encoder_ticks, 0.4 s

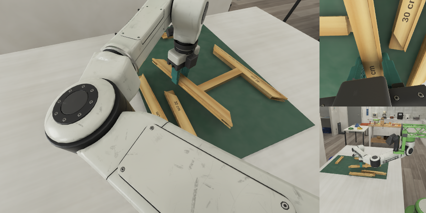R joints -43 79 84 89 -79 -96 117, 837 -30 57, 0 0 -100, -32 95 0, 36. Torso joints 434. Base. Camera 509 171 427, 52 -19 -83, -34 -94 0
1560,2951,3002,3058,1148,960,3377,36,434,0,0,2048

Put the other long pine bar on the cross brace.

1553,2943,3015,3076,1148,968,3472,1,434,0,0,2048
